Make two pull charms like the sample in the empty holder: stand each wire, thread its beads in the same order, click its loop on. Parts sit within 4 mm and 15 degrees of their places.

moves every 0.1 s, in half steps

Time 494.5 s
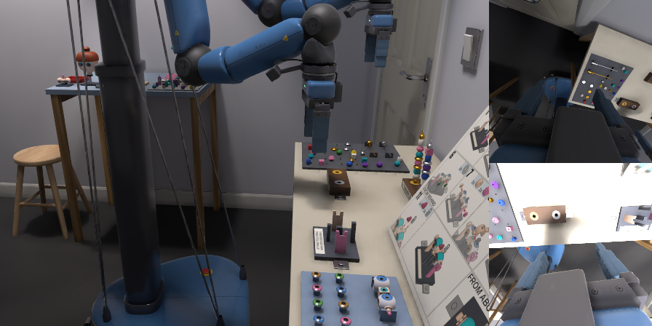C521 R539573466500600500499500400094e476538509 L598547567500600500499500400094e527511597

L500500500500500500460
L500506512502504500460
L502518532506510497460
L502532558510518497500
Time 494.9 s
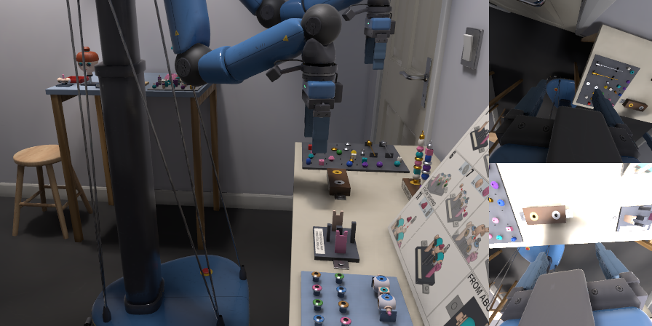C521 R539573466500600500499500400094e476538509 L598550571501600503494503400083e526512598

L503542578514524498460
L501544591516528502460
L495544596517530504460
L489542596517532508465
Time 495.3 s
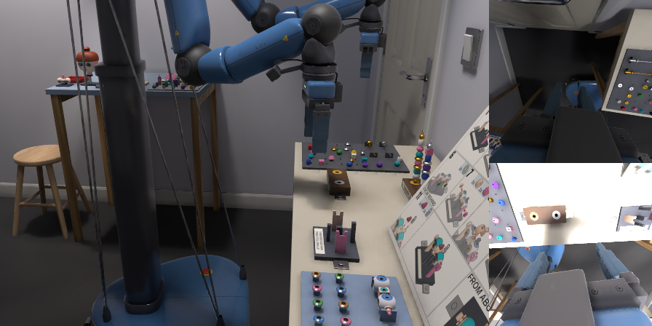C521 R539573466500600500499500400094e476538509 L598559589502599513475513404032e522518605

L485540597518532514500
L481536598519532518500
L478534600519532522500
L474528601518532526500
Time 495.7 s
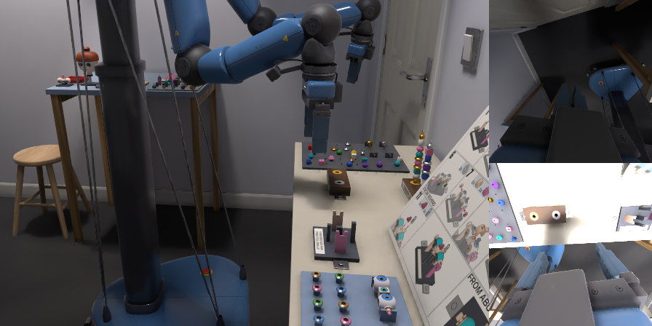C521 R539573466500600500499500400094e476538509 L593568613492596528448520417012e520521612

L468526601518532530500
L463522600521532533500
L459516601521532537500
L459512597522530539500
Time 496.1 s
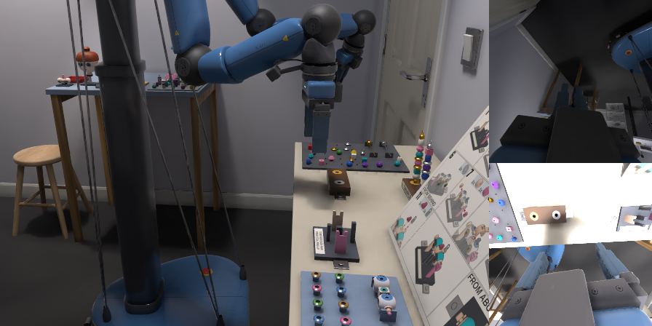C521 R539573466500600500499500400094e476538509 L586572633479588543427515433012e519522617

L458508591522528539500
L462504578519524536500
L470502559516518530500
L483500535511510519500
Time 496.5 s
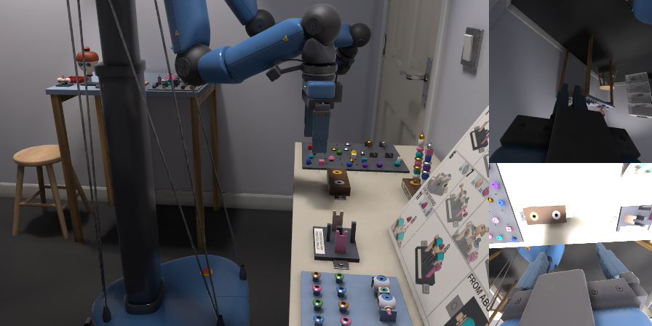C521 R539573466500600500499500400094e476538509 L577574651465572560414501449012e518523620

L494498513
hold
L500500500500500500500
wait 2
B500499496
